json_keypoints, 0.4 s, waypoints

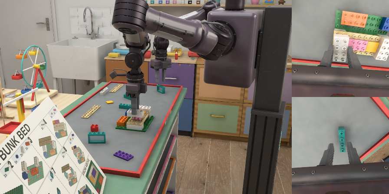R 484 -291 79, 1 0 -100, -54 -84 -1, 29. L 371 210 91, 0 0 -100, 25 -97 0, 30. Base. Camera -184 1219 530, 43 -85 -32, -89 -45 0
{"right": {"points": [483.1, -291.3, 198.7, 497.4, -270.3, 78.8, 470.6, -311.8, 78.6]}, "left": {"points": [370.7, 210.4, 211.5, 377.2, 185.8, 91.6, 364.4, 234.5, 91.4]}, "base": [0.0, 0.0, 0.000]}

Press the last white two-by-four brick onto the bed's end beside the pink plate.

{"right": {"points": [483.1, -292.1, 198.5, 496.8, -271.0, 78.6, 470.4, -312.7, 78.4]}, "left": {"points": [369.2, 214.5, 201.5, 373.4, 194.3, 81.6, 364.7, 233.9, 81.5]}, "base": [0.0, 0.1, 0.000]}
